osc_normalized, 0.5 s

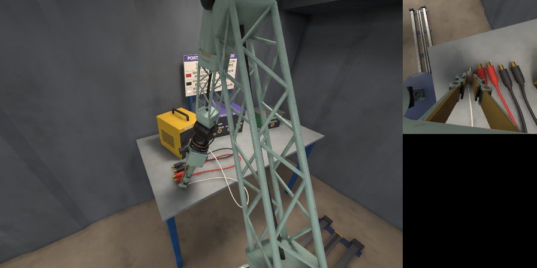R 570 -15 29, 9 33 -94, 91 -40 -6, 18. Base. Camera 58 166 678, 74 -41 -54, -49 -87 0

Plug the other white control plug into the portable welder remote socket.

[0.022, -0.055, 0.215, 0.001, -0.001, -0.036, 1.00, 0.000, 0.000, 0.000]
